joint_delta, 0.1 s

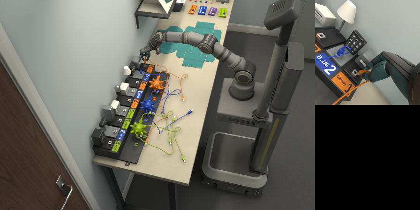R joints 6 51 -15 59 40 38 -42, 685 -101 135, 5 3 -100, 99 9 5, 1, tips 12 30 105, 14 50 106, 6 38 53. Torso joints 574. Base. Camera 105 1312 1491, 23 -60 -77, -96 -27 -7

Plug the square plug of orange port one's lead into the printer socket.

R510491522517509485454499t501510497i501491497m500500500 B500500500
